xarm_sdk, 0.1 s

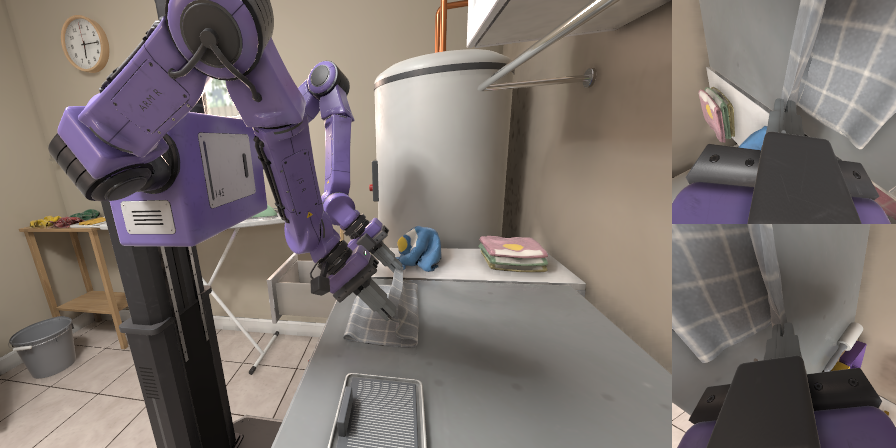R 476 -116 919, 68 -1 -74, 74 0 68, 3. L 485 96 920, 68 -2 -73, -73 3 -68, 3. Base. Camera 508 -629 1222, -22 94 -25, 98 21 -6
right.set_servo_cartesian([476.0, -115.7, 919.1, 137.4, 0.4, 89.5])
right.set_gripper_position(23)
left.set_servo_cartesian([485.2, 95.7, 919.7, -137.2, 0.2, -91.9])
left.set_gripper_position(24)
base.move(0.0, 0.0, 0.0)

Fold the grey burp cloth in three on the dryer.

right.set_servo_cartesian([456.9, -114.6, 906.8, 133.0, 0.5, 88.9])
right.set_gripper_position(34)
left.set_servo_cartesian([465.8, 96.7, 906.8, -132.9, 0.1, -91.2])
left.set_gripper_position(46)
